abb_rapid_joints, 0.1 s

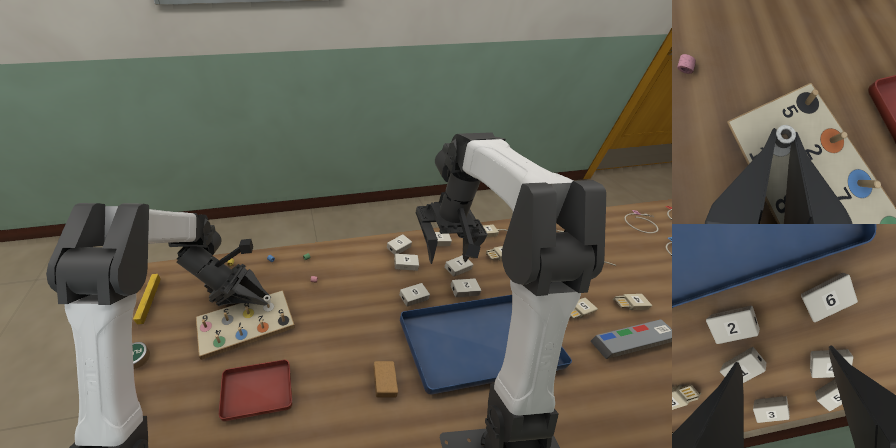R joints 0 23 77 79 89 0, 395 -296 919, 1 2 -100, 0 100 2, 75. L joints 6 35 97 65 45 67, 372 118 846, -28 -69 -67, -93 37 1, 15. Camera -76 -7 1453, 75 -6 -66, -8 -100 0
T_ROB_R: MoveAbsJ [0.0,23.1,77.1,79.0,88.7,0.2], vmax, fine, tool0;
T_ROB_R: g_MoveTo 75.0;
T_ROB_L: MoveAbsJ [5.8,35.5,97.1,64.7,44.7,67.2], vmax, fine, tool0;
T_ROB_L: g_MoveTo 14.5;

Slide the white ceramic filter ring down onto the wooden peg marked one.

T_ROB_L: MoveAbsJ [5.8,35.5,97.4,64.3,44.7,67.2], vmax, fine, tool0;
T_ROB_L: g_MoveTo 13.6;
